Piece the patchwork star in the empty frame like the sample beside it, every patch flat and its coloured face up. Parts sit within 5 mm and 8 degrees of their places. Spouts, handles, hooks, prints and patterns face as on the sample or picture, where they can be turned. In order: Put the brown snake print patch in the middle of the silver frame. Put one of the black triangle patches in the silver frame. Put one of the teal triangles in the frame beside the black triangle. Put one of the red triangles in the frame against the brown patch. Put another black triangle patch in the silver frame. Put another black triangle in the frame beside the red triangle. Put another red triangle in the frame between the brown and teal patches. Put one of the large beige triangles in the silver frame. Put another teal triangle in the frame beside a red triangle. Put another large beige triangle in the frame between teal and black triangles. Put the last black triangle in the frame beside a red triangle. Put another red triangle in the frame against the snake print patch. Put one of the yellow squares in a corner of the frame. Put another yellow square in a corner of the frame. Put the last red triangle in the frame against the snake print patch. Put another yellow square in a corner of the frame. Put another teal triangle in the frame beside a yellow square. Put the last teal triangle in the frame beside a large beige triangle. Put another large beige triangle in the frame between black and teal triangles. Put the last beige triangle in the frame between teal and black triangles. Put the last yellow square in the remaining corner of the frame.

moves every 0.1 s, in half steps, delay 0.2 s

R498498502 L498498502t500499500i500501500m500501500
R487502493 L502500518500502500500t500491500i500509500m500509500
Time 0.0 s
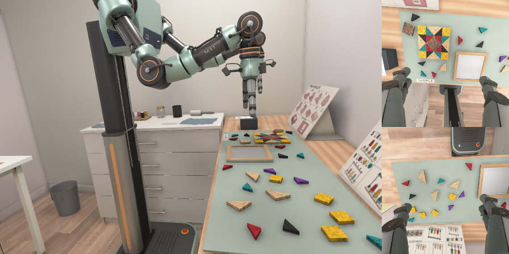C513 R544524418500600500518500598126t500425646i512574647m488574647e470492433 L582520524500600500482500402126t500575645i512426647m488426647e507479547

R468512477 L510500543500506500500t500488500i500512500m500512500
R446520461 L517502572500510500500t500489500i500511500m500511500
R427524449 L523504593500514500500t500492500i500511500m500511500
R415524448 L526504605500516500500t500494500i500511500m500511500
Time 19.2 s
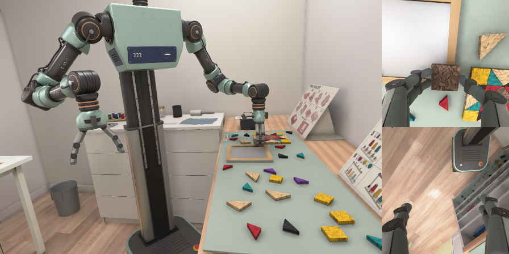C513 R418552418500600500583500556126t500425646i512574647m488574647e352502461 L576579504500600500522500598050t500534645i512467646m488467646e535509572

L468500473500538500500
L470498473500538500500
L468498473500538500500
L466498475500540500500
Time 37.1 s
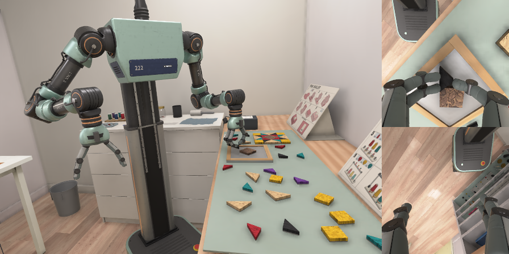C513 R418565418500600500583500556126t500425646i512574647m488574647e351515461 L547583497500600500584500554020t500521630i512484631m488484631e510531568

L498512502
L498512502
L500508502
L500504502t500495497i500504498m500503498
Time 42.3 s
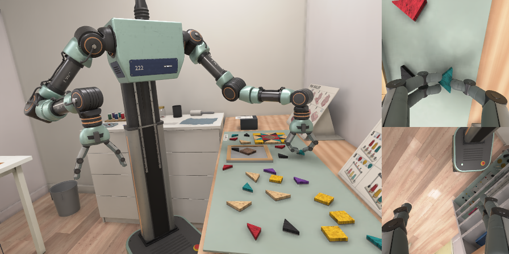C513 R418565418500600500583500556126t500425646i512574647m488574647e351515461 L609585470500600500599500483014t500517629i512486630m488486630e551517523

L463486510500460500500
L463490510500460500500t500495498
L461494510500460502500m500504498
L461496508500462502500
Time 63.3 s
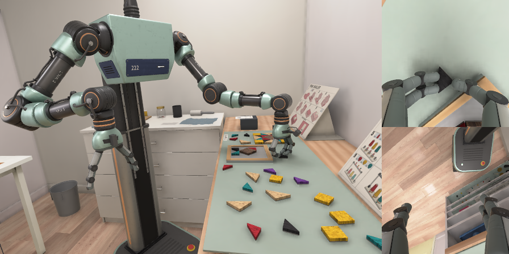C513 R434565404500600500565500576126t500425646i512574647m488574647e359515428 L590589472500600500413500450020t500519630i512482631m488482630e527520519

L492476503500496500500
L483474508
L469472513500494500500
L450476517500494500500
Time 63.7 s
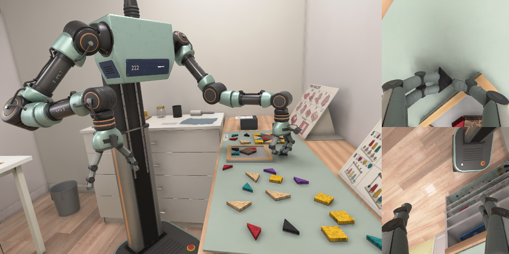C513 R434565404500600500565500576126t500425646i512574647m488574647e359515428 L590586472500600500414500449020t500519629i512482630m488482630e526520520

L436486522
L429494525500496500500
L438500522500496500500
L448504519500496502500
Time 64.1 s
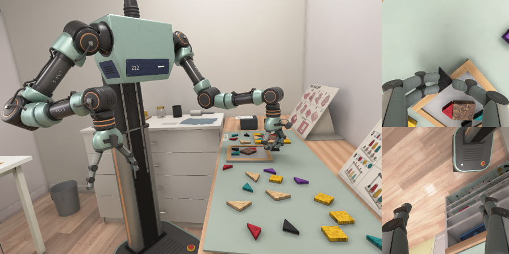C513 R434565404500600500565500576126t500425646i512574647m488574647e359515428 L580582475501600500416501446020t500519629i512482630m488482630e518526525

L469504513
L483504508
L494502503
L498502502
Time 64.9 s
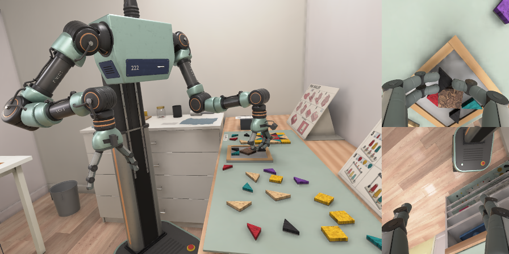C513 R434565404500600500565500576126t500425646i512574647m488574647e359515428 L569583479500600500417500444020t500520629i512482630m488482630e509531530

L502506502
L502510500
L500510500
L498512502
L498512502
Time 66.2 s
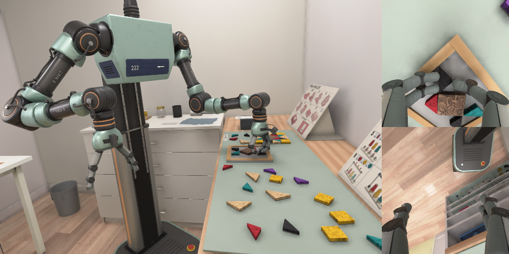C513 R434565404500600500565500576126t500425646i512574647m488574647e359515428 L569587479500600500417500444022t500520630i512482631m488482631e509531530

L500482502
L500468502i500499500m500499500
L500466502500508498500
L498472502500516498500
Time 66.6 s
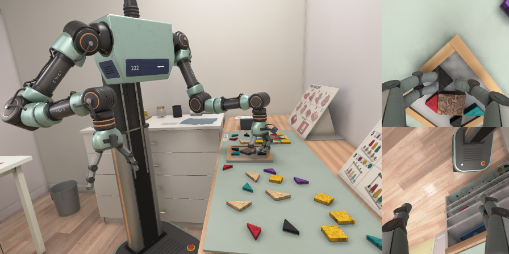C513 R434565404500600500565500576126t500425646i512574647m488574647e359515428 L569586479500600500417500444028t500523629i512479631m488479631e509531530

L498476502500518500500
L498478502500518500500
L500486502
hold
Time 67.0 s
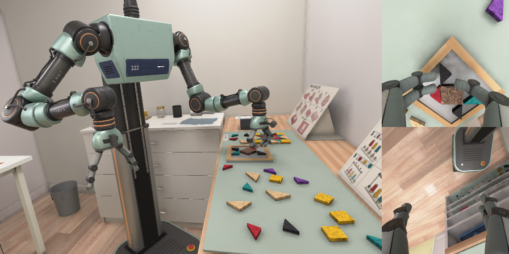C513 R434565404500600500565500576126t500425646i512574647m488574647e359515428 L569580479501600500413501451029t500524630i512478631m488478631e509531530

hold
L500498502
R500490502e502492500 L500490502e502490500
R498476502e502478500 L500476502e502476500
R498460502e500462498 L500460502e502462500
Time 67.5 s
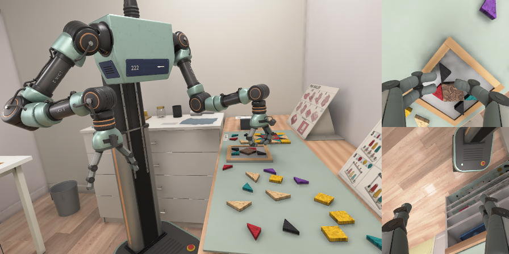C513 R434565404500600500565500576126t500425646i512574647m488574647e359515428 L569578479501600500410501456029t500524630i512478631m488478631e509531530

R498448502e499452492 L500448502e502456500
R498444502e499450490 L498446502e504456498
R500446502e501452492 L498448502e502456498
R500454502e502458500 L500454502e502456500
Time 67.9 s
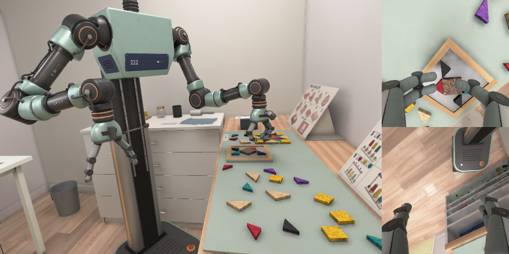C513 R434558404500600500565500576126t500425646i512574647m488574647e358508427 L569571479501600500410501456029t500524630i512478631m488478631e509525530

R500460502e502460502 L500458502e502458500
R500460502e502460502 L500460502e502458500
R498456502e502460502 L498458502e502456500
R498460502e503462506 L498460502e500456500
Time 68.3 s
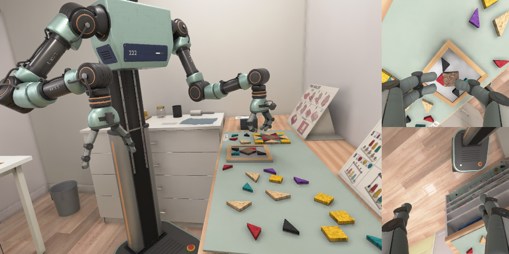C513 R434549404500600500565500576126t500425646i512574647m488574647e358498426 L569562479501600500410501456029t500524630i512478631m488478631e509515530

R498470502e505470515 L500470502e500460500
hold
R500496502
L498498502
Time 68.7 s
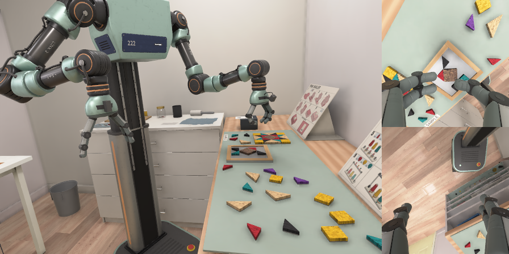C513 R434540404500600500565500576126t500425646i512574647m488574647e359490427 L569553479501600500410501456029t500524630i512478631m488478631e509507530

hold
hold
L499508528500504500500
L502518558500508502500
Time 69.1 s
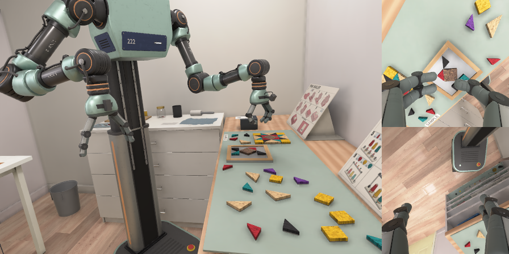C513 R434540404500600500565500576126t500425646i512574647m488574647e359490428 L570553479501600500410501456029t500524630i512478631m488478631e509506530

L504530587500512502500
L506534603498514500500
L506538607498514500500
L506538609500514500500
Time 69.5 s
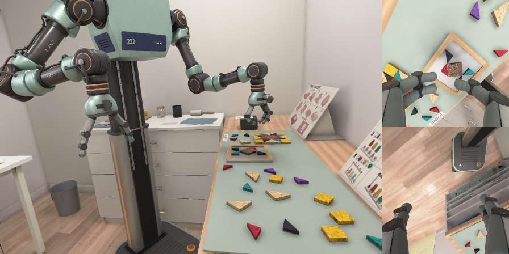C513 R434540403500600500565500576126t500425646i512574647m488574647e359490428 L570557489500600500408500460029t500524630i512478631m488478631e510507540

L506538605500514500500
L506538607500514500500
L504538607500514500500
L504538609500514500500
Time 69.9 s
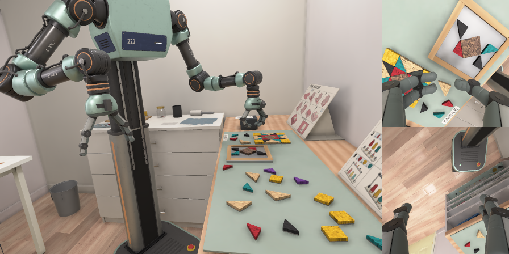C513 R434540404500600500565500576126t500425646i512574647m488574647e359490428 L571564508500600500405500469029t500524630i512478631m488478631e511504563

L506538609500514500500
R498498502 L506536607500514500500
L504538607500514500500
L504536605500514500500
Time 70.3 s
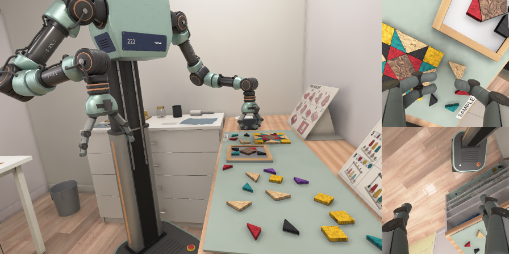C513 R434540404500600500565500576126t500425646i512574647m488574647e359490428 L573573533500600500402500480029t500524630i512478631m488478631e512496581

L503532593500512500500
L502526579500510500500
L501518550500506500500
L500508524
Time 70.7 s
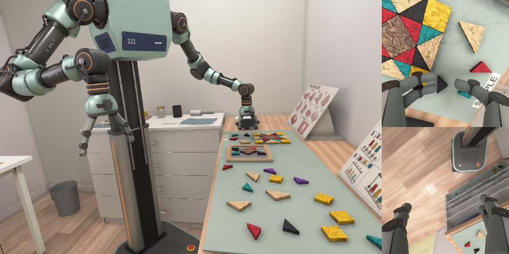C513 R434540404500600500565500576126t500425646i512574647m488574647e359490427 L574581555500600500401500490029t500524630i512478631m488478631e513488592

L499500506
L498498502
hold
L498498500
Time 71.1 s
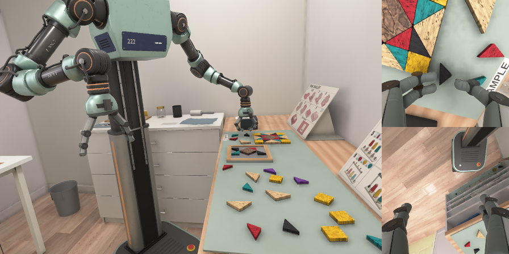C513 R434540404500600500565500576126t500425646i512574647m488574647e359490428 L574584562499600500400499492029t500524630i512478631m488478631e513486594

hold
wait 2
L498498498
hold
hold
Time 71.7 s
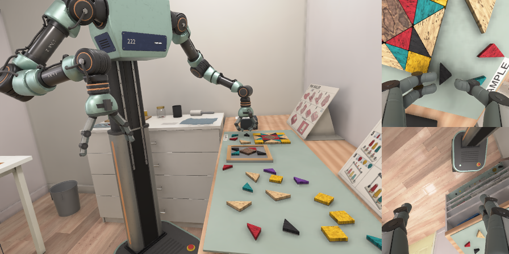C513 R434540404500600500565500576126t500425646i512574647m488574647e359490428 L574584562499600500400499492029t500524630i512478631m488478631e513486594

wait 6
L498500500
L498504502
L498508502
L498510500
L498510500500502500500
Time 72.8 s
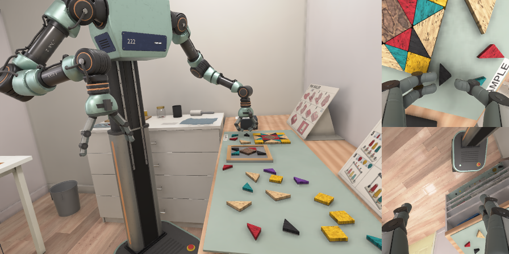C513 R434540404500600500565500576126t500425646i512574647m488574647e359490428 L574584561499600500400499492029t500524630i512478631m488478631e513486594

L498512500
L498516500
L498516500
hold
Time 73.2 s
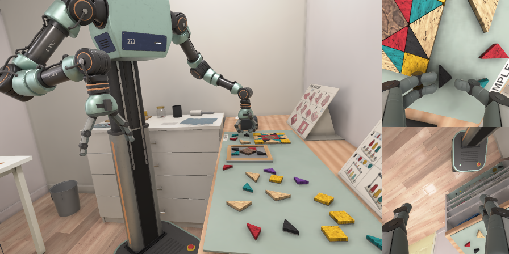C513 R434540404500600500565500576126t500425646i512574647m488574647e359490428 L574587561499600500400499493029t500524630i512478631m488478631e513488592

L500502502
hold
Lt500494500i500505500m500505500
L498496500
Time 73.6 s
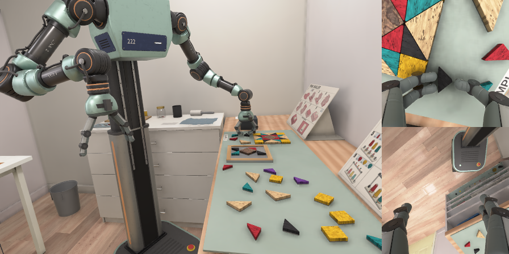C513 R434540404500600500565500576126t500425646i512574647m488574647e359490428 L574589561499600500400499493029t500524630i512478631m488478631e512490590

Li500505500m500505500
Lt500497500i500505500m500505500
Lt500501499i500501499m500501499
Lt500499498i500502498m500502498
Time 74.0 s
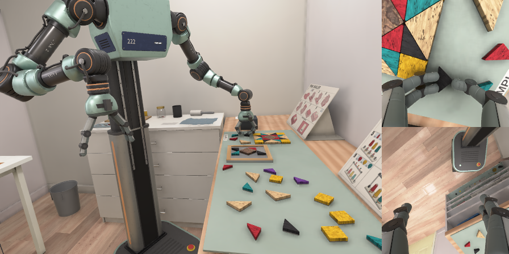C513 R434540404500600500565500576126t500425646i512574647m488574647e359490428 L574589561499600500400499493020t500519630i512482631m488482631e512490590

Lt500497497i500503498m500503498
Lt500496497
Lt500495498i500504499m500504499
hold
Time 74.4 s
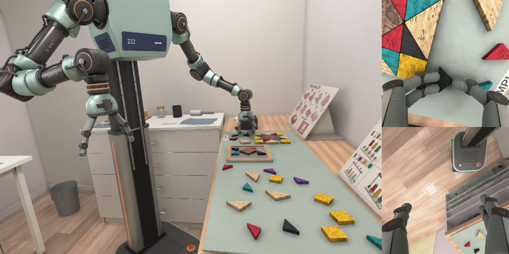C513 R434540404500600500565500576126t500425646i512574647m488574647e359490428 L574589561499600500400499493020t500520629i512483630m488483630e512490590

Lt500495498i500505498m500505498
hold
hold
L500496500500498498500
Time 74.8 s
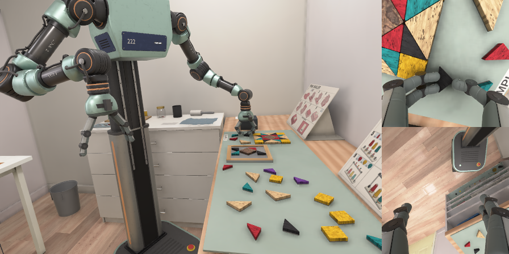C513 R434540404500600500565500576126t500425646i512574647m488574647e359490428 L574589561499600500400499493020t500520629i512483631m488483631e512490590

L500492500
L500488502
L498484502
L498482500
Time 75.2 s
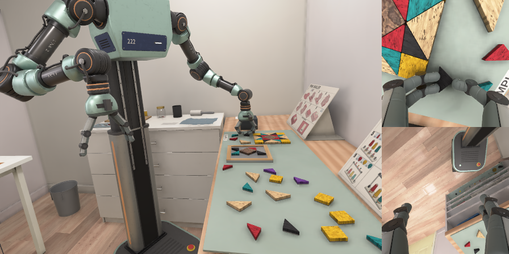C513 R434540404500600500565500576126t500425646i512574647m488574647e359490428 L574588561500600500400500492020t500520629i512483631m488483631e512490591

L498480500
L498480500
L498482502
L498482500
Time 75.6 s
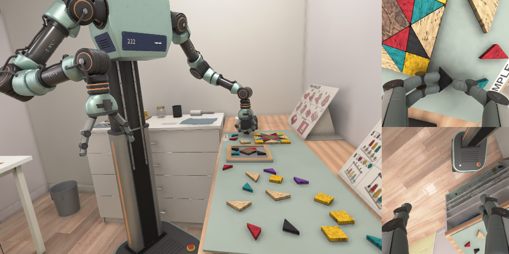C513 R434540404500600500565500576126t500425646i512574647m488574647e359490428 L574585561500600500400500492020t500520629i512483631m488483631e513487593

L498484502
L500488500
L500494500
hold
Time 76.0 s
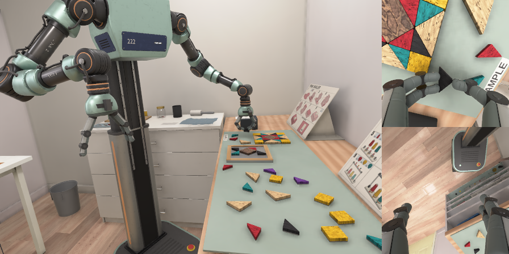C513 R434540404500600500565500576126t500425646i512574647m488574647e359490428 L574582561500600500400500492020t500520629i512483631m488483631e513485596

hold
L497498488500490500500
L495498473500480500500
L493498463500470500500
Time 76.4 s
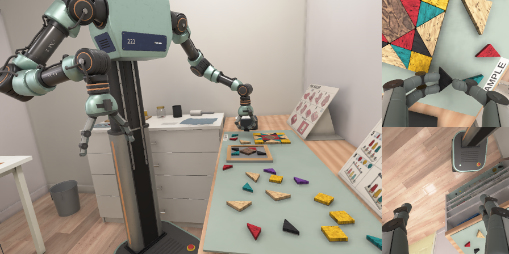C513 R434540404500600500565500576126t500425646i512574647m488574647e359490428 L574581561500600500400500492020t500520629i512483631m488483631e514484596

L494498461500464500500
L494498459500460500500
L494498459500460500500
L494500461500462498500
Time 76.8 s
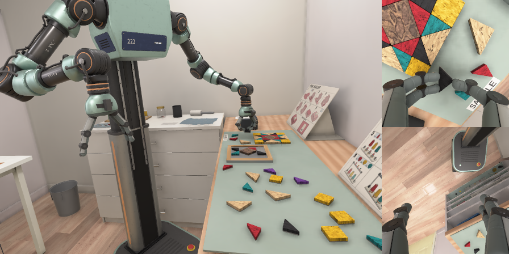C513 R434540404500600500565500576126t500425646i512574647m488574647e359490428 L573581554500600500405500469020t500520629i512483631m488483631e513488593

L496498459500460498500
L494498461500460500500
L494498461500462500500
L494498461500462500500
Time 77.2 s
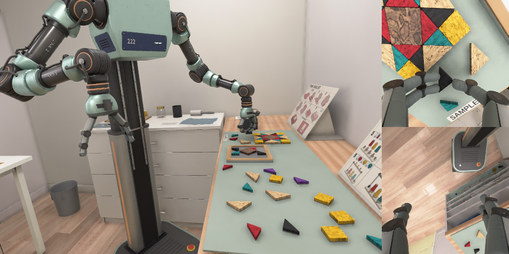C513 R434540404500600500565500576126t500425646i512574647m488574647e359490428 L572581545500600500418500443020t500520629i512483631m488483631e511493587

L496498461500460500500
L494498461500460500500
L496498459500460500500
L494498461500460500500
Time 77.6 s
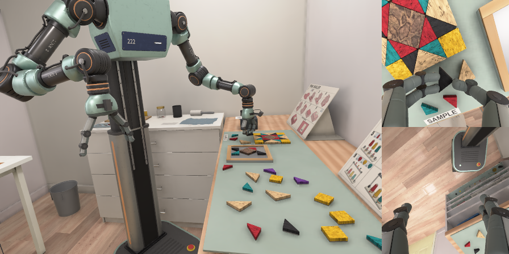C513 R434540404500600500565500576126t500425646i512574647m488574647e359490428 L571581537500600500437500422020t500520629i512483631m488483631e510497581

L494500461500460500500
L494500461500460500500
L496498461500462498500
L494498461500460498500
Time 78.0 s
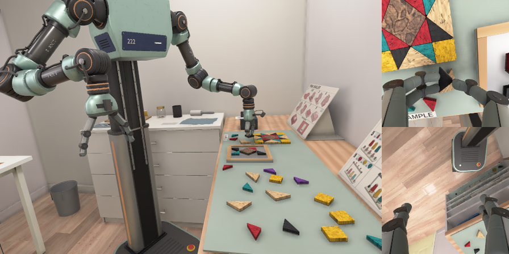C513 R434540404500600500565500576126t500425646i512574647m488574647e359490428 L571581528500600501462501408020t500520629i512483631m488483631e509501574

L494498459498460500500
L494498461498462500500
L496498461500460500500
L494498461500460500500
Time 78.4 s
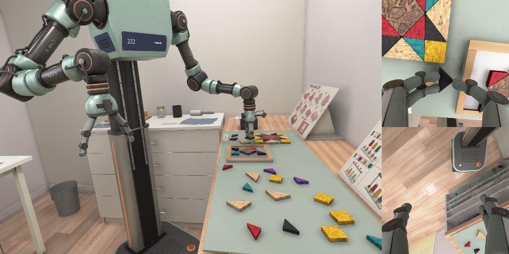C513 R434540404500600500565500576126t500425646i512574647m488574647e359490428 L570581520500600500490500401020t500520629i512483631m488483631e507504567

L496498461500460500500
L496498461500460500500
L494498461500462500500
L494500461500462500500
